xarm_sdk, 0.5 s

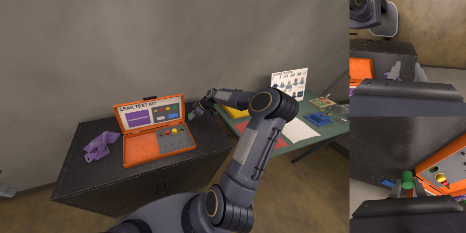R 570 -294 91, 32 39 -86, -77 64 0, 35. L 261 423 268, 0 0 -100, 0 100 0, 39. Base. Camera 50 -23 651, 68 -20 -70, -28 -96 0
right.set_servo_cartesian([570.1, -294.3, 90.9, 180.0, 30.2, -129.6])
right.set_gripper_position(267)
left.set_servo_cartesian([261.3, 422.8, 268.0, -179.8, -0.1, -179.9])
left.set_gripper_position(300)
base.move(0.0, 0.0, 0.0)

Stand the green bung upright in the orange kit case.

right.set_servo_cartesian([514.3, -226.1, 94.6, 179.6, 29.9, -135.1])
right.set_gripper_position(231)
left.set_servo_cartesian([261.5, 423.3, 267.8, -179.8, -0.1, -179.9])
